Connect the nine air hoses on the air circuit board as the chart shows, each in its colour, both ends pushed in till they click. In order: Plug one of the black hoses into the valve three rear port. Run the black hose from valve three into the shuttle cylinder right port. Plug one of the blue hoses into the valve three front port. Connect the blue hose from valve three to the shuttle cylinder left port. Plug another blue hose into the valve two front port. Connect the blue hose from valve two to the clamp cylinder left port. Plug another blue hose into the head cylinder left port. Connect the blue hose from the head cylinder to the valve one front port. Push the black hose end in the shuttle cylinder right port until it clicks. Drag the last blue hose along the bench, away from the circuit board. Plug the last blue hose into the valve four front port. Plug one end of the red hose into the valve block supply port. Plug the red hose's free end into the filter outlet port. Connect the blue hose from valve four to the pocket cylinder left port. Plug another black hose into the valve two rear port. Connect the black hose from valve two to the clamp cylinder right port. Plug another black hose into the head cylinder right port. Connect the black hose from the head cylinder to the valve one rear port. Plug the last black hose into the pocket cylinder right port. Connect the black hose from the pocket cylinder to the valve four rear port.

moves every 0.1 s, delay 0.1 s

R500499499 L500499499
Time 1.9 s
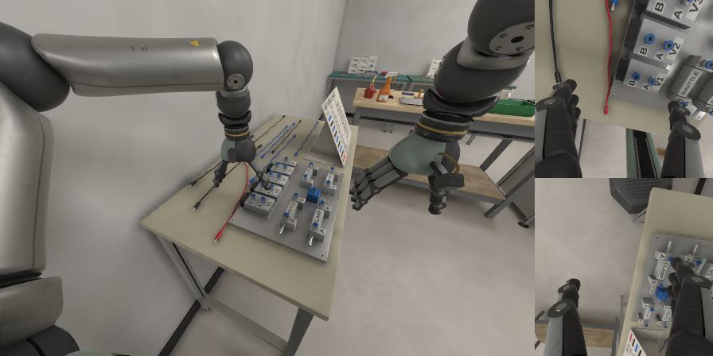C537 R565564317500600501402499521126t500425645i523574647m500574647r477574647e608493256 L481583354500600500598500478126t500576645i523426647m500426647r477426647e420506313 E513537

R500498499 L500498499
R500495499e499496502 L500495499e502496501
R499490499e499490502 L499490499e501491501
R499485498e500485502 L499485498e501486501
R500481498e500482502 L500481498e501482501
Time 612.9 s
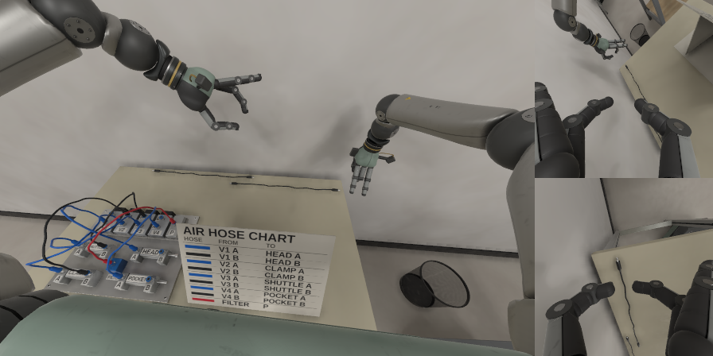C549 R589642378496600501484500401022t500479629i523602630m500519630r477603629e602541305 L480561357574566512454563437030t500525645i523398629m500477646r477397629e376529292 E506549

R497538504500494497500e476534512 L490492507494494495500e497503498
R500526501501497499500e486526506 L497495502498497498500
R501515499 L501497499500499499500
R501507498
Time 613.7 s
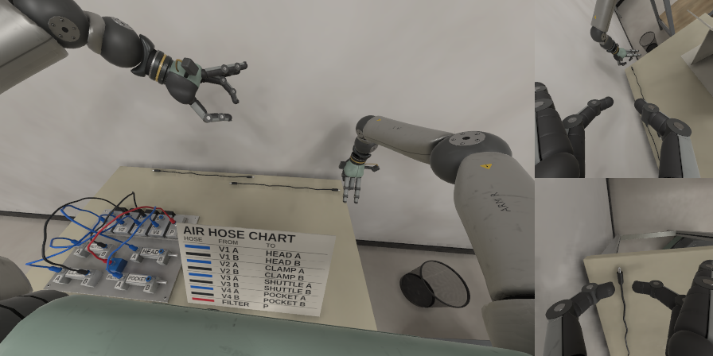C549 R588658380500600500492500400022t500479629i523602630m500519630r477603629e592556310 L476558360578561513464561429030t500525645i523398629m500477646r477397629e373531289 E506549

hold
R502499497 L502499498
R503499497 L503499498
hold
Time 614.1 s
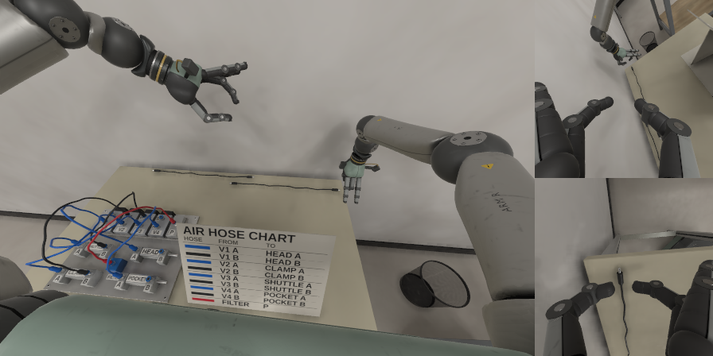C549 R588658380500600500492500400022t500479629i523602630m500519630r477603629e592555310 L476558360578561513464561429030t500525645i523398629m500477646r477397629e373532289 E506549

R501499498
hold
hold
R499502499500503502500
R497506500501507504500
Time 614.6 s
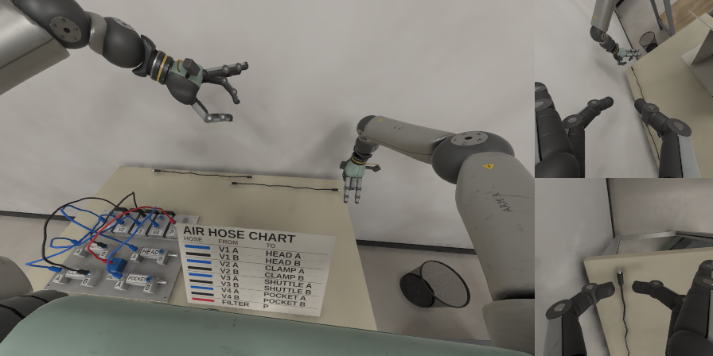C549 R588658380500600500492500400022t500479629i523602630m500519630r477603629e592555310 L477558360578561513464561429030t500525645i523398629m500477646r477397629e374531289 E506549

R494511501502511507500 L501499499
R493513502503514509500
R492515501503515510500
R492515502503515510500
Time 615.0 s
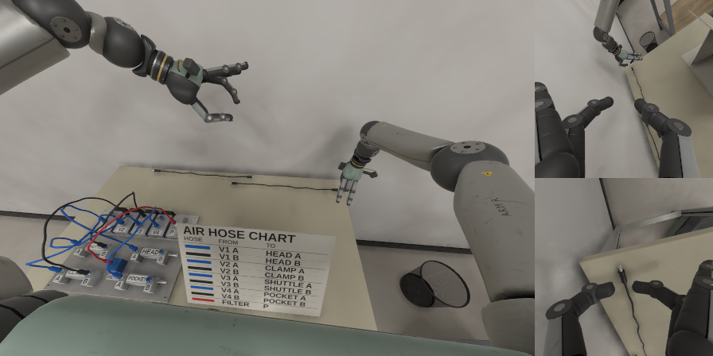C549 R585663381489599504474501403022t500479629i523602630m500519630r477603629e594560309 L477558360578561513464561429030t500525645i523398629m500477646r477397629e374531289 E506549

R493516501503514509500
R495515501503510507500
R497515499502506504500
R498514499
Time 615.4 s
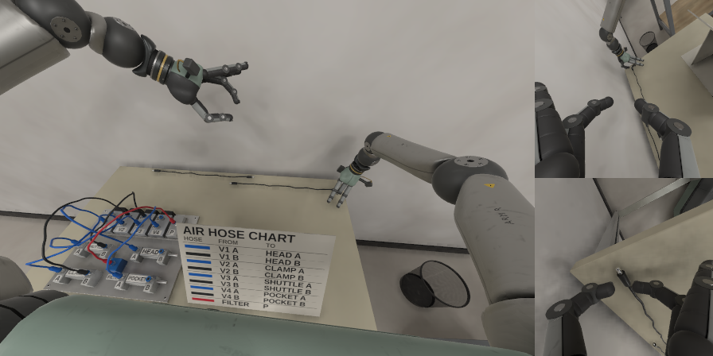C549 R583670383479597510457500410022t500479629i523602630m500519630r477603629e598567306 L477558360578561513464561429030t500525645i523398629m500477646r477397629e374531290 E506549

R499511499
R500507498
R500503498i500499501
Ri500499501
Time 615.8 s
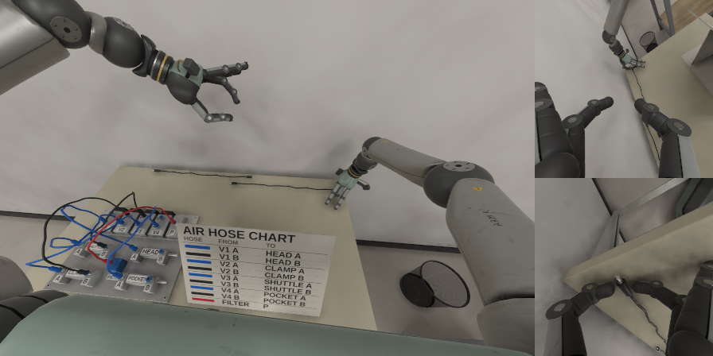C549 R582675383478597510456500410022t500479629i523603629m500519630r477603629e596570306 L477558360578561513464561429030t500525645i523398629m500477646r477397629e374531290 E506549

hold
Rt500502500i500500499m500499500
Rt500505500m500495500
hold
Rt500504500m500495500
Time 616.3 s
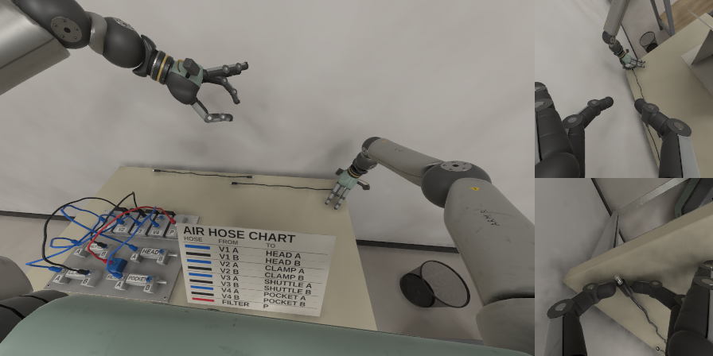C549 R582675383478597510456499410018t500481629i523602629m500516630r477603629e595571307 L477558360578561513464561429030t500525645i523398629m500477646r477397629e374531290 E506549

Rt500503500i500501499m500495500
Rt500503500m500495500
Rt500501499i500501500m500496498
Rt500506495i500498502m500488492r500497502
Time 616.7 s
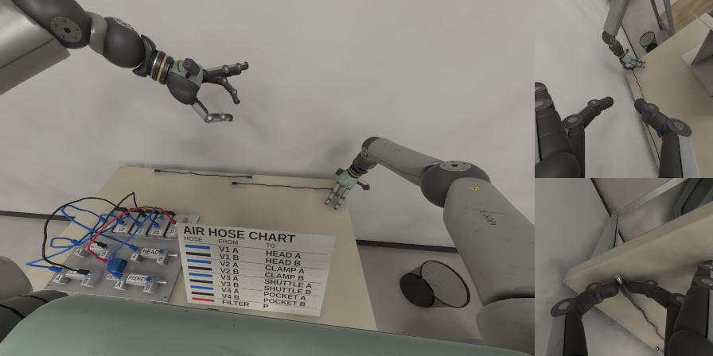C549 R582675383478597510456499410010t500484629i523602630m500512631r477603629e595571307 L477558360578561513464561429030t500525645i523398629m500477646r477397629e374531290 E506549

Rt500512492i500495505m500481486r500494505
R500501498t500513491m500480485r500494505
Rt500514493i500493506m500479486r500494505
Rt500514493i500494505m500478486r500494505
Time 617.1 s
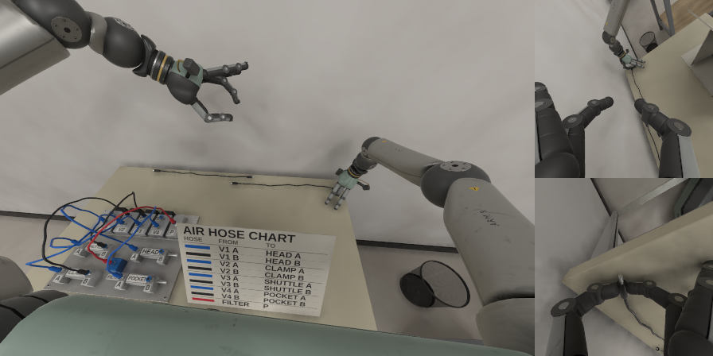C549 R582675382478597509456499410006t500486627i523602630m500510629r477597634e595571307 L477558360578561513464561429030t500525645i523398629m500477646r477397629e374531290 E506549

Ri500494505m500478485r500493505
Rt500514492m500477484r500493505
hold
Ri500494505m500477483r500495503
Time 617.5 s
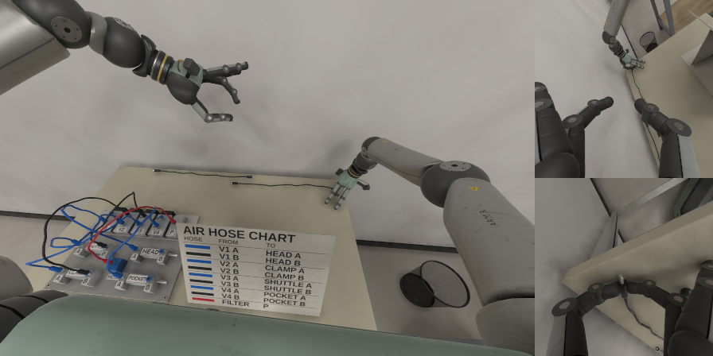C549 R582675382478597509456499410006t500487628i523602630m500510630r477590639e595571307 L477558361578561513464561429030t500525645i523398629m500477646r477397629e374531290 E506549

R500500499
R500498499
R500493497i500494505r500496502
R500487493
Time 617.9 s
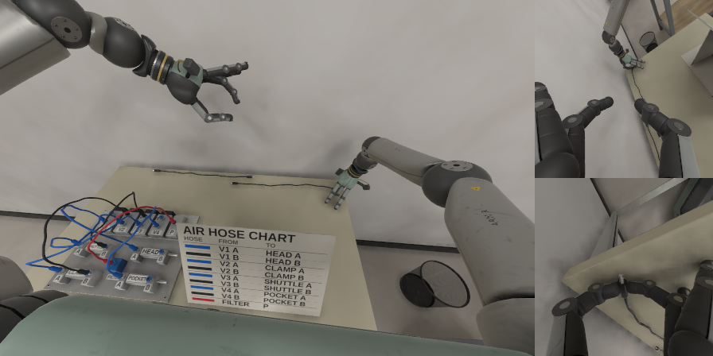C549 R582674382478597509456499410006t500487628i523600631m500510630r477587641e595570307 L477558361578561513464561429030t500525645i523398629m500477646r477397629e374531290 E506549

R500479486t500512493i500494505m500478485r500496502
R499473479t500509495i500494505m500483489r500495502
R495468477500500498500t500505497i500493505m500489493r500495503
R490466478500501496500i500494504r500495502
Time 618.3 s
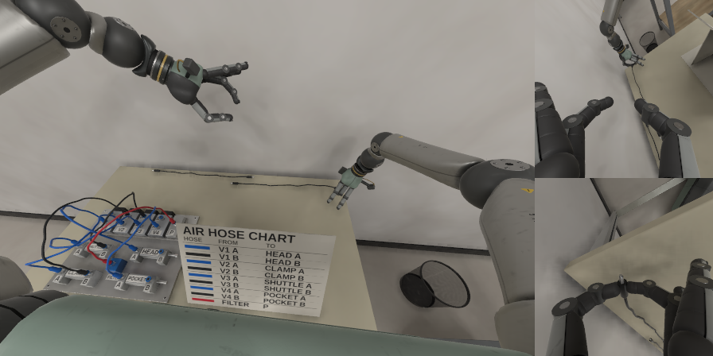C549 R582665376479597511456501410006t500487628i523593637m500510630r477581644e607564301 L477558360578561513464561429030t500525645i523398629m500477646r477397629e373531289 E506549

R480463484500503492500t500507496m500486491
R471462491501504487500t500509495i500497502m500484489r500499500
R462459498504505483500t500510494i500497502m500482487r500499500e477473519
R458459501508505480500t500512493m500480485e465473524
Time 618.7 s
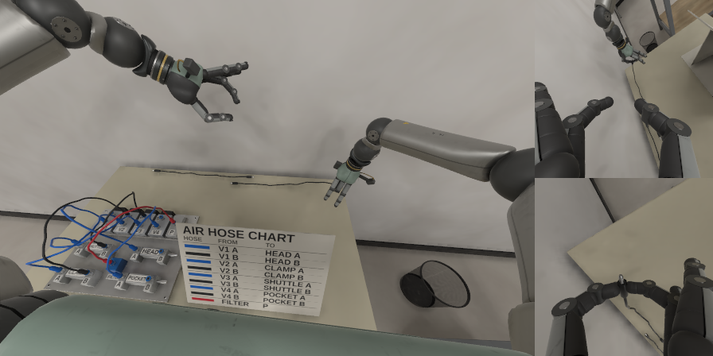C549 R572649371494599514453509412006t500486628i523588641m500510630r477578645e612555299 L477558361578561513464561429030t500525645i523398629m500477646r477397629e373531290 E506549

R457459502512504480500t500513492i500499500m500478483e458466524
R458460502516503481500t500514491m500477482e450456522
R461460501520502483500t500515491m500476482e445451517
R462461501523500486500i500497502e445455511
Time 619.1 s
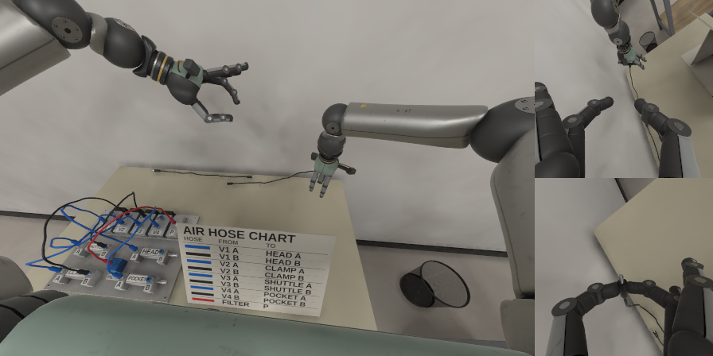C549 R555631372523591534455541421006t500486628i523586642m500510630r477577645e596539308 L477558360578561513464561429030t500525645i523398629m500477646r477397629e374532290 E506549

R464464500524498489500i500495503e447464506
R466465500525496492500e447466501 L502499498
R468466500526494495500i500498501e452472498
R469468501526491498500e454476495
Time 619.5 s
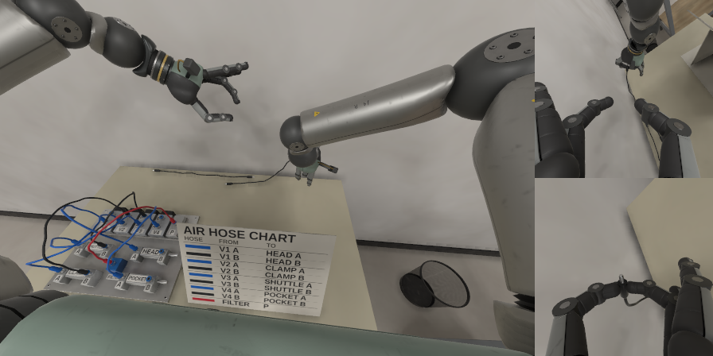C549 R539615374532569565466573440006t500487628i523582644m500510630r477577645e573521310 L477558360578561513464561429030t500525645i523398629m500477646r477397629e374532290 E506549

R470469501525489500500e462482494
R471469500523487502500t500513492i500499500m500477483e472489495
R473472500521486504500t500514492m500476482
R477475501518486504500m500475481
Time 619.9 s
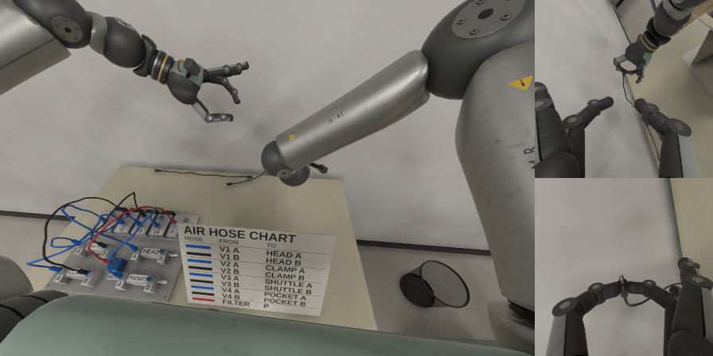C549 R525601375518541589473589464006t500487628i523581644m500510630r477577645e557513308 L477558360578561513464561429030t500525645i523398629m500477646r477397629e374531290 E506549

R484482501513489503500t500515491i500498501
R490488500509493502500t500513492i500497501m500477483
R496494499505496501500t500512493m500479485
Rt500508496i500496501m500484490r500498501
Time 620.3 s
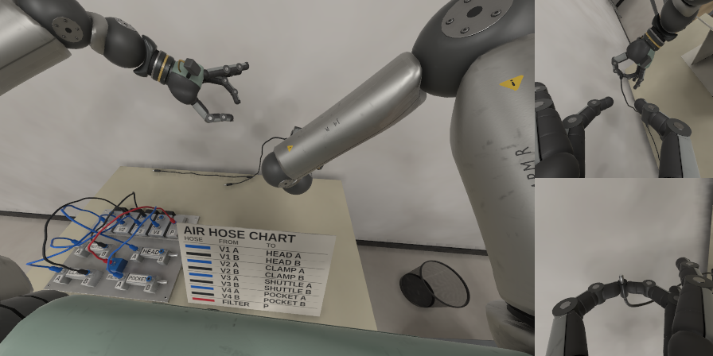C549 R518594376503525597473593476006t500487628i523579645m500510631r477577645e554512307 L477558360578561513464561429030t500525645i523398629m500477646r477397629e374531290 E506549

R501499498t500506497m500487492
Ri500499500r500499500
Ri500501500r500501500
hold
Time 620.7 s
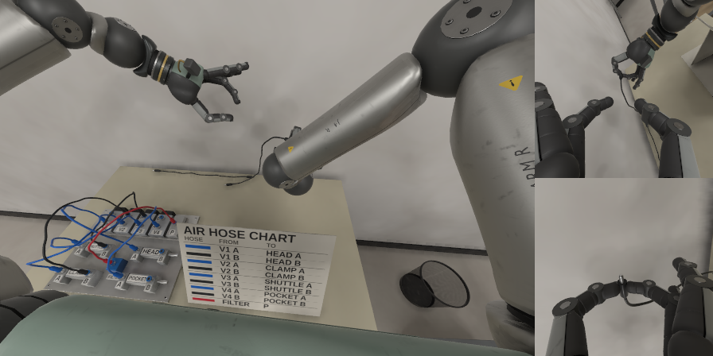C549 R518594376502525597473593477006t500486629i523577645m500510631r477576646e554512307 L477558360578561513464561429030t500525645i523398629m500477646r477397629e374531290 E506549

hold
B499501500
B495507500
B490516500
R498498496500500500500 B483525501
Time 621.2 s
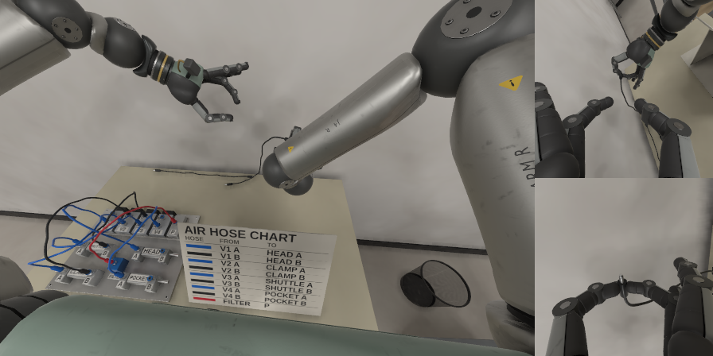C549 R518594375502525597473593477006t500486629i523577646m500510631r477577646e553512307 L477558360578562513464561429030t500525645i523398629m500477646r477397629e373531289 E506549

B477533501
B473540501
B469546501
R499500499 B466550501
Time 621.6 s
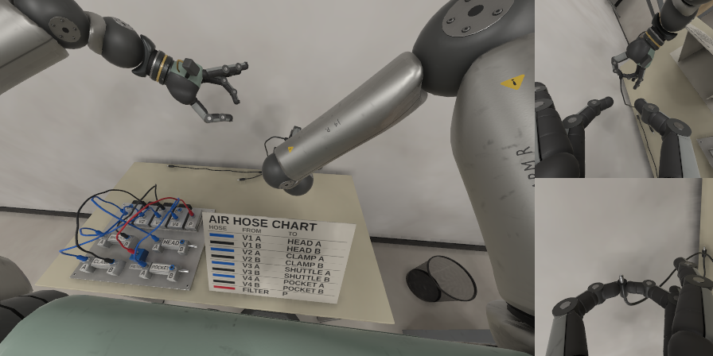C549 R518594375502525597473593477006t500486629i523577646m500510631r477577646e556512308 L477558360578561513464561430030t500525645i523398629m500477646r477397629e376532291 E506549

B463553501
B462555501
B463555502
B464553502
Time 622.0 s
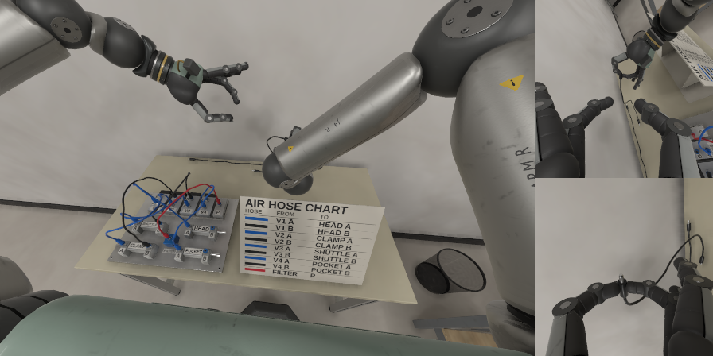C549 R518594375502525597473593477006t500486629i523577646m500510631r477577646e557512309 L477558360578561513464561429030t500525645i523398629m500477646r477397629e377531291 E506549

B466550501
B469545501
B473539501
B479531501
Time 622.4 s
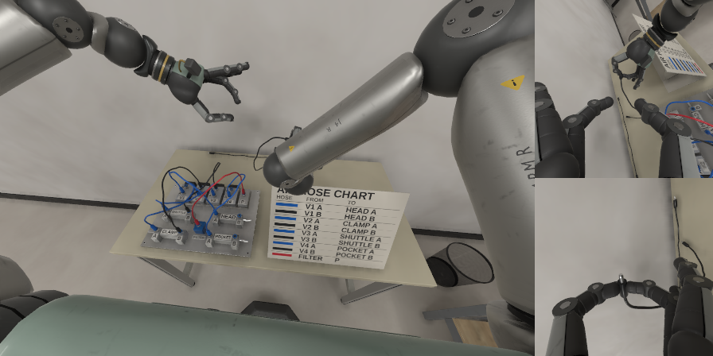C549 R519594376503525597473593477006t500486629i523577646m500510631r477577646e558512309 L477558361578561513464561430030t500525645i523398629m500477646r477397629e378531292 E506549

B485523501
B491514500
hold
hold
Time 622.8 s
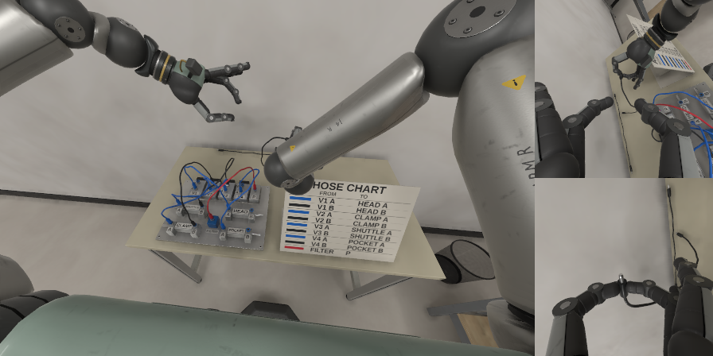C549 R519594376503525597473593477006t500486629i523577646m500510631r477577646e556512308 L478558361578561513464561430030t500525645i523398629m500477646r477397629e376531291 E506549

hold
hold
hold
hold
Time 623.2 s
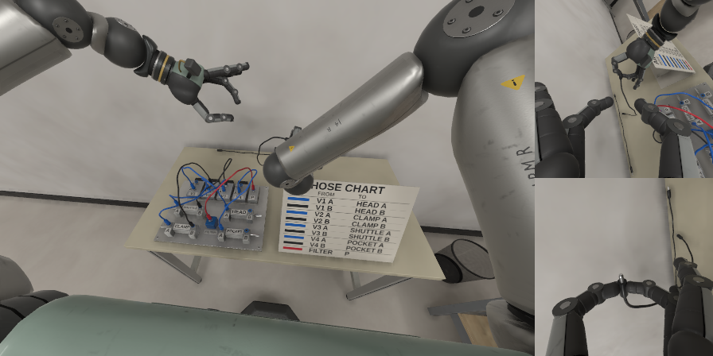C549 R518594375502525597473593476006t500486629i523577646m500510631r477577646e554512307 L477558360578561513464561429030t500525645i523398629m500477646r477397629e374531290 E506549

hold
hold
hold
hold
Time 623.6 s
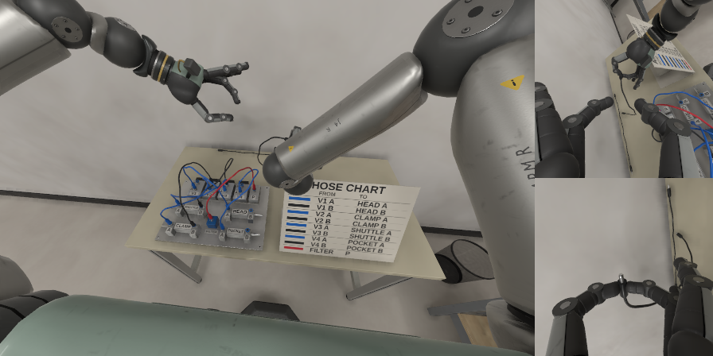C549 R518594376503525597473593477006t500486629i523577646m500510631r477577646e554512307 L477558361578561513464561429030t500525645i523398629m500477646r477397629e374531290 E506549

hold
hold
hold
L503501500497499500500
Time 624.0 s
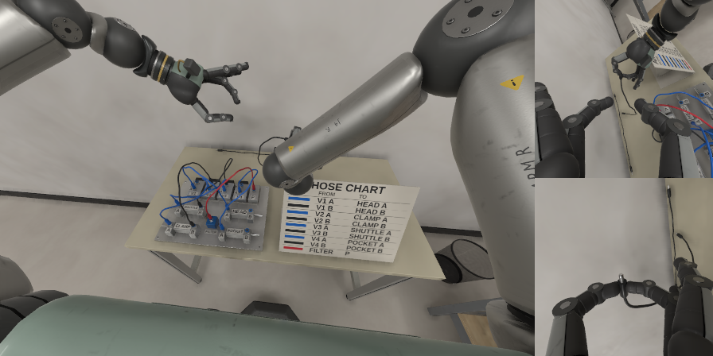C549 R518594375502525597473593477006t500486629i523577646m500510631r477577646e554512307 L477558360578561513464561429030t500525645i523398629m500477646r477397629e374531290 E506549

L507504503494497501500
L513508508489495502500
L517512511484493502500
L519515513480491502500
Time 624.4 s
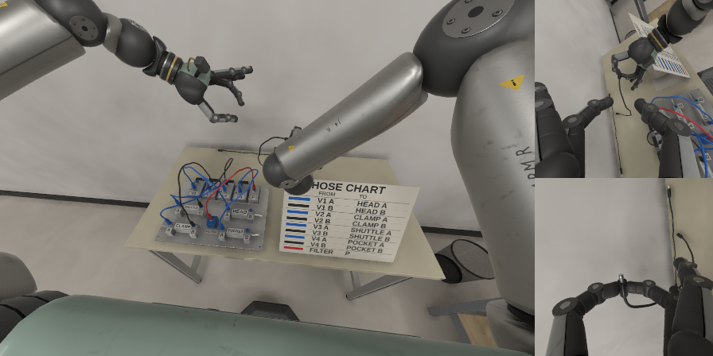C549 R518594376503525597473593477006t500486629i523577646m500510631r477577646e554512307 L480561363576564509467551420030t500525645i523398629m500477646r477397629e377531294 E506549

L519516515478490502500
L520516515477490502500
L520516514477490502500
L520516514477490503500
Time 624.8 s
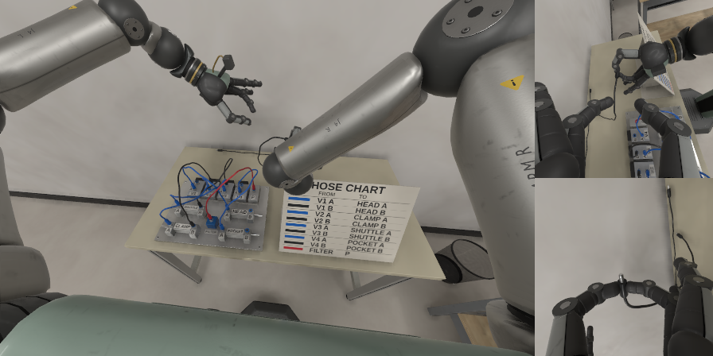C549 R518594375503525597473593476006t500486629i523577646m500510631r477577646e554512307 L488568370574567498479520404030t500525645i523398629m500477646r477397629e389530305 E506549

L521517515477490503500e539498524
L522517513478490503500e540500522
L522517511481492503500
L522519505487494502500
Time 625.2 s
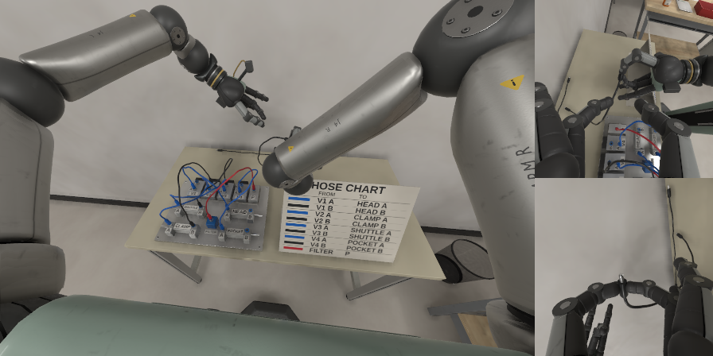C549 R518594375503525597473593476006t500486629i523577646m500510631r477577646e554512307 L496576376572567485493486401030t500525645i523398629m500477646r477397629e405530315 E506549

L522520500492496501500
L521518496
L520516493
L515513494500500500500
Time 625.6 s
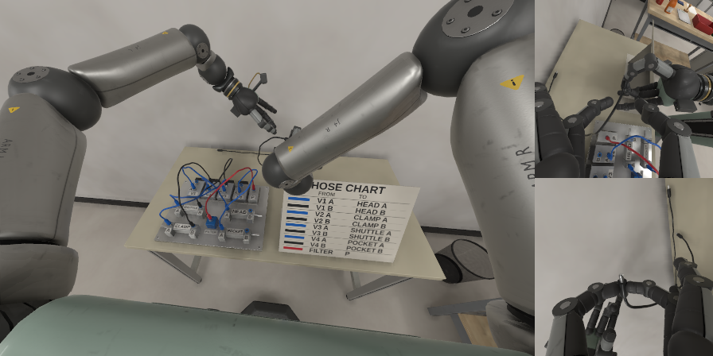C549 R518594375502525597473593476006t500486629i523577646m500510631r477577646e554512307 L506585376572567481498475403030t500525645i523398629m500477646r477397629e414534320 E506549

L510507496
L506503497
hold
hold
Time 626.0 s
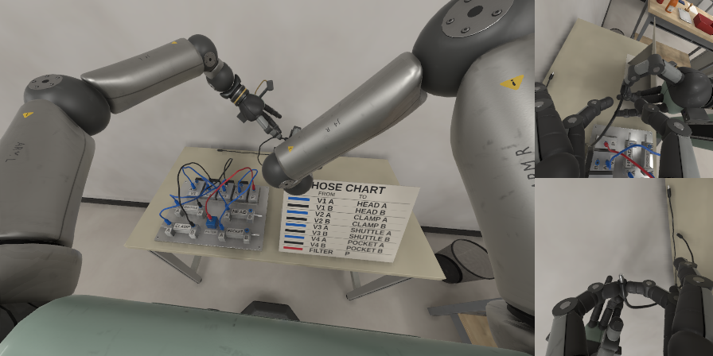C549 R518594375502525597473593477006t500486629i523577646m500510631r477577646e554512307 L509588376572566481498475403030t500525645i523398629m500477646r477397629e415538321 E506549

hold
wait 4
L503501498
L507503498
L511505497
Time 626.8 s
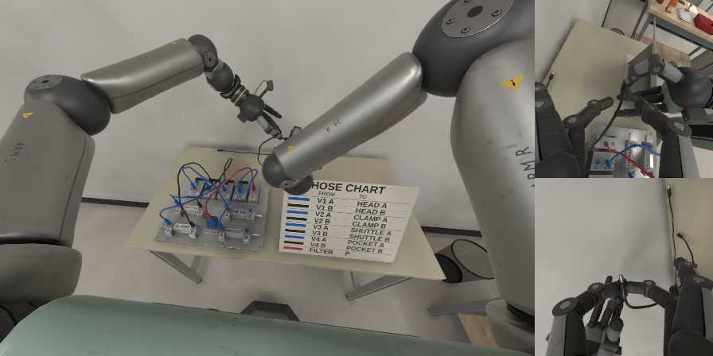C549 R518594375502525597473593477006t500486629i523577646m500510631r477577646e554512307 L509588376572566481498475403030t500525645i523398629m500477646r477397629e415538322 E506549

L513507497
L512508496
L511506496
L508504497
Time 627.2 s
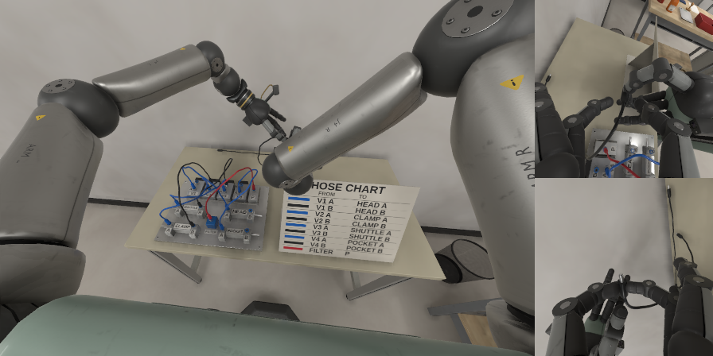C549 R518594375502525597473593477006t500486629i523577646m500510631r477577646e554512307 L514591375572567481498475403030t500525645i523398629m500477646r477397629e418540323 E506549

L505503497
hold
L501500498
Lt500499500m500501500
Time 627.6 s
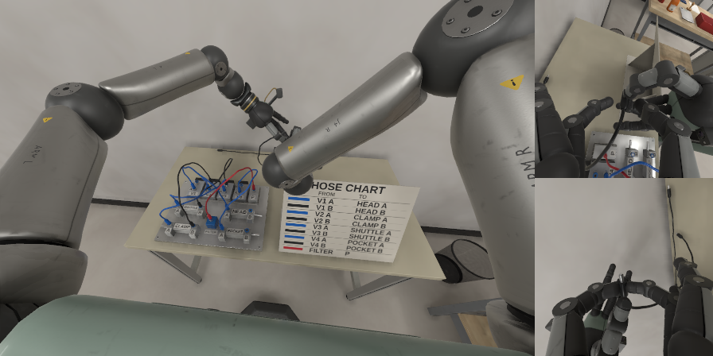C549 R518594375502525597473593477006t500486629i523577646m500510631r477577646e554512307 L516593374572566481498475403030t500525645i523398629m500477646r477397629e419541323 E506549

Lt500495500m500505500
hold
Lm500505500
Lt500496500m500505500
Lt500496500m500505500
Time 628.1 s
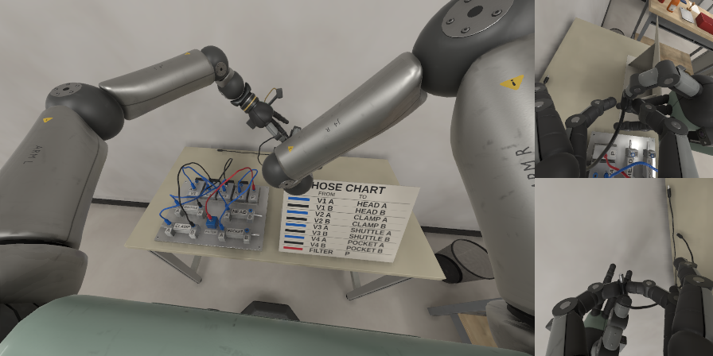C549 R518594375502525597473593477006t500486629i523577646m500510631r477577646e554512307 L516593374572566481498475403021t500520645i523398629m500482646r477397629e419541323 E506549

Lt500496500m500505500
Lt500496500m500505500
Lt500496500m500505500
Lt500496500m500505500
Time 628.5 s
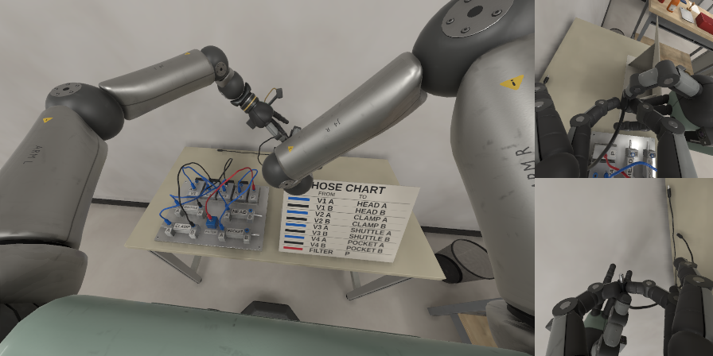C549 R518594375502525597473593477006t500486629i523577646m500510631r477577646e554512307 L516593374572566481498475403011t500517645i523398629m500487647r477397629e419541323 E506549

Lt500499500m500502500
Lt500494497i500501501m500511495r500502502
Lt500487494i500504504m500520490r500505504
Lt500483492i500508506m500525486r500506505
Lt500484493i500508506r500506505
Rt500506497i500501500m500487491r500501499 Lt500484493i500506505r500506505
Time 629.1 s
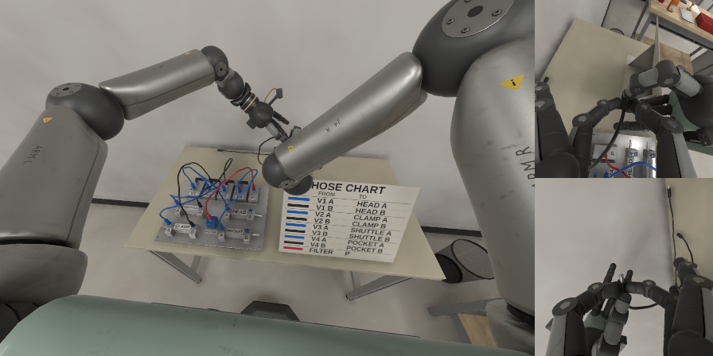C549 R518594375502525597473593477006t500486629i523577646m500510631r477577646e554512307 L516593374572566481498475403007t500515644i523401633m500490646r477401633e419541323 E506549

Li500507504r500506505
Rt500505498m500490493 Li500507504r500507505
Rt500502499i500499500m500496498r500500501 Li500507504
Rt500499500m500501500 Li500507504
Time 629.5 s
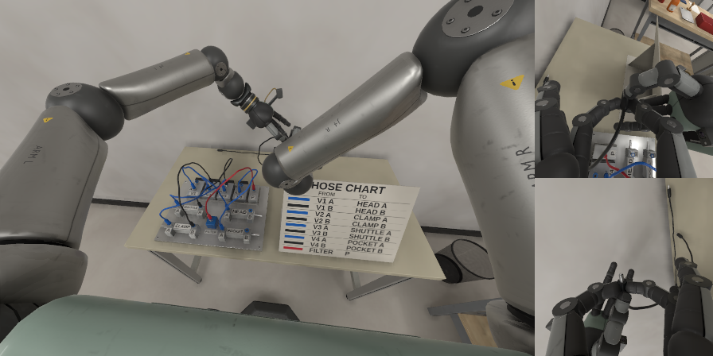C549 R518594375502525597473593477006t500486629i523578645m500510631r477578645e554512307 L516593374572566481498475403007t500514644i523411639m500490646r477408638e419541323 E506549

Rr500499501 Li500507504r500503502
Rt500499500m500501500 Li500507504r500503502
Rt500499500m500501500 Li500506503r500503502
Rt500497500m500503500
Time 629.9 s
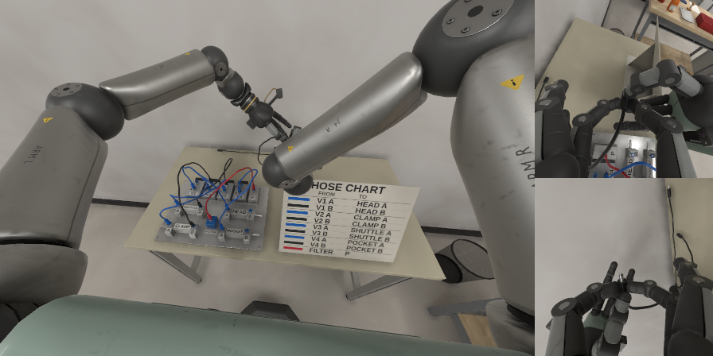C549 R518594375502525597473593477009t500485629i523577645m500511631r477577646e554512307 L516593374572566481498475403007t500514644i523418643m500490646r477412641e419541323 E506549

Rt500493500i500509496m500508500r500509495
Rt500488500i500514493m500510500r500517490
Rt500490500i500514492m500509500r500517490
Rt500495500i500513491r500516490
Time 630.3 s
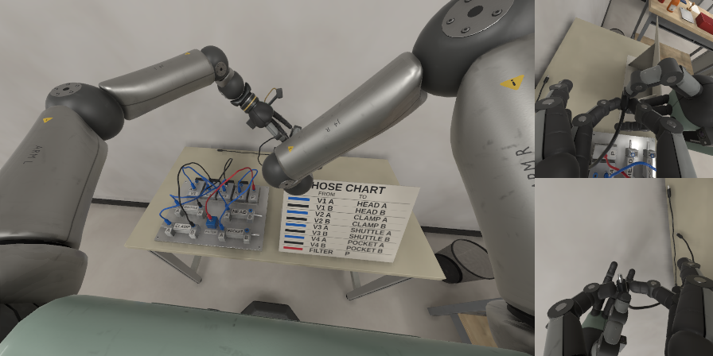C549 R518594375502525597473593476020t500479629i523584643m500517631r477584643e554512307 L516593374572566481498475403007t500514644i523422645m500490646r477414642e419541323 E506549

Rt500499500i500512491r500511492
Rt500501500i500511492r500507494
Rr500504496
Ri500504497r500503497
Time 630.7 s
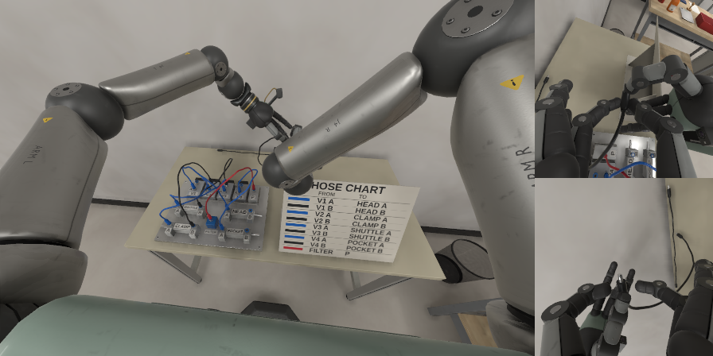C549 R518594375502525597473593477030t500475629i523599632m500523631r477600632e554512307 L516593374572566481498475403007t500514644i523422645m500490646r477414642e419541323 E506549

Rr500503498
hold
Rr500504496
R502499498r500502498 L501499498
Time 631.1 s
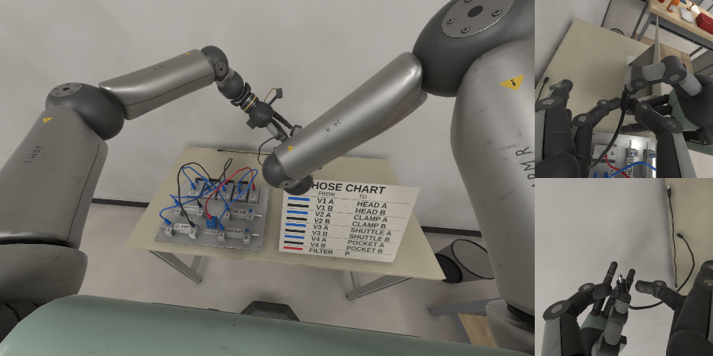C549 R518594375502525597473593477030t500475629i523603629m500523631r477601631e554512307 L516593374572566481498475403007t500514644i523422645m500490646r477414642e419541323 E506549

R506500497
R511502496
R521503494
R532502492
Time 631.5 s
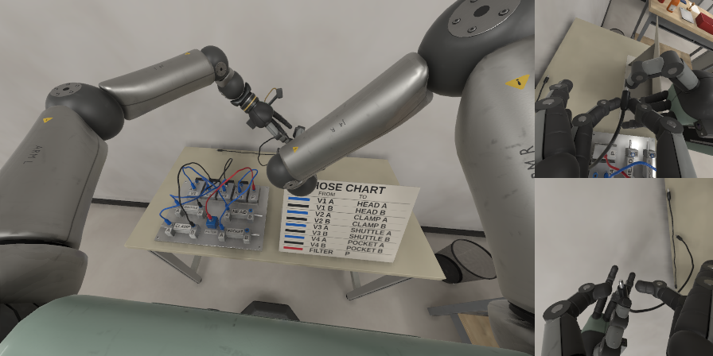C549 R521595375502525597473593477030t500475629i523603629m500523631r477603629e555512307 L516593374572566481498475403007t500514644i523422645m500490646r477414642e419541323 E506549

R543496491e543490493 L500499495501502502500
R548489490499501501500e566488485 L498498491503504503500
R546482490497503503500e575488477 L496497483507509506500
R537479490494505505500e569493473 L492497476511513509500
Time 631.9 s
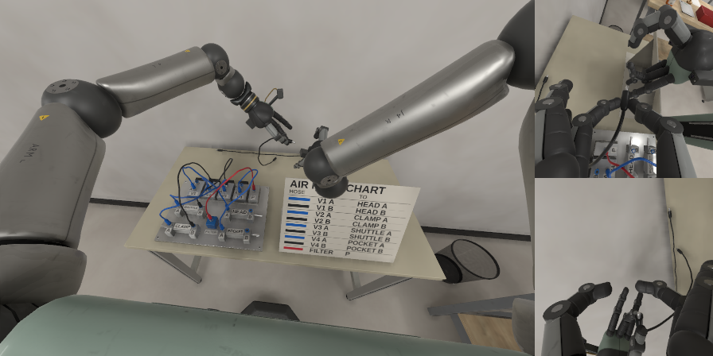C549 R540592372504526596472593476030t500475629i523603629m500523631r477603629e574508304 L515593372569569480494478403007t500514644i523422645m500490646r477414642e419540323 E506549

R522479490490509509500e547496478 L489495469513517512500
R509482490486513512500e522493485 L485497466514519514500e504467493
R501483492483515514500e509488487 L483497464515521515500e504465491
R498483493482515516500e509488486 L480498462514521515500
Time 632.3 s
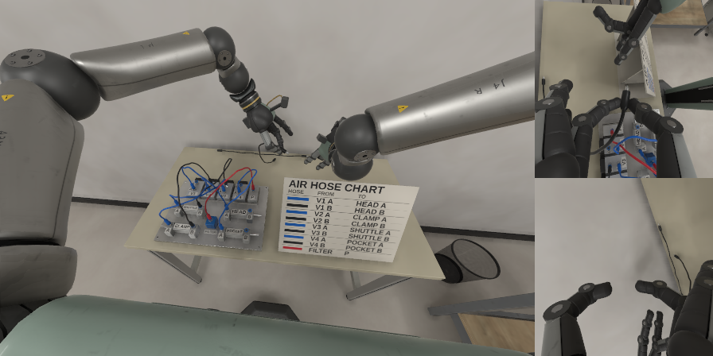C549 R548586369511540591458585468030t500475629i523603629m500523631r477603629e594505295 L510592361553582480475492403006t500514644i523422645m500490646r477414642e416529321 E506549

R499484492482513518500e514492485 L479499460513521516500
R501484492481512519500e518496484 L479500458513521518500
R502485492481510519500 L480501459513520518500e509467487
R502485492482508520500 L479503462513519518500e511465485
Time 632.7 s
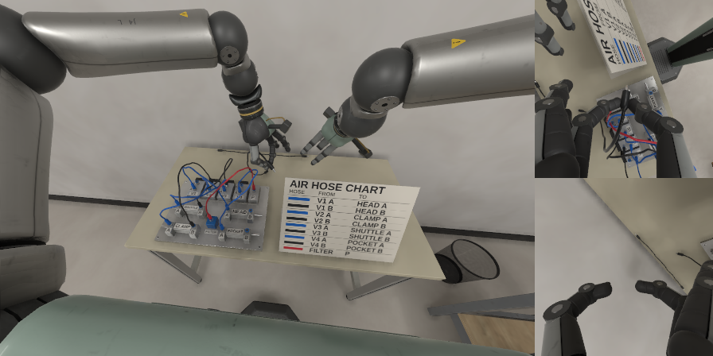C549 R548578366512569571429556458030t500475629i523603629m500523631r477603629e600501288 L500593343522597487443502418006t500514644i523422645m500490646r477414642e417516316 E506549

R501484492483507522500 L480506468515518517500e513470486
R501485491483505523500 L481510473517517516500e518472486
R501485491485503523500 L482512478518516515500e522471485
R501485492486502524500 L483513479519516515500e527476489
